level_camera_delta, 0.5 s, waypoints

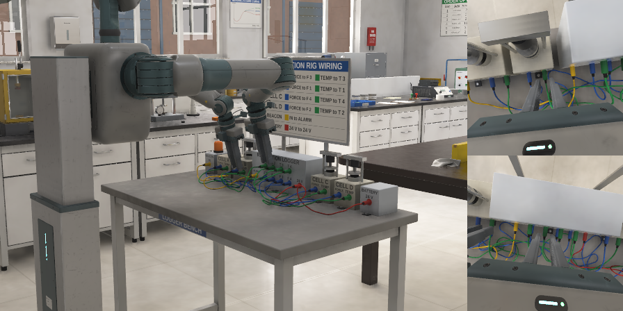R 125 418 2368, 20 97 16, 61 0 -79, 23. L 9 466 2513, 21 96 16, 61 0 -79, 23. Base. Camera 542, 0 17 99, 100 1 0

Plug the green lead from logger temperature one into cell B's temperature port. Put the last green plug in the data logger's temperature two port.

R418435436500500500529 L417435437500500499533 B500500500
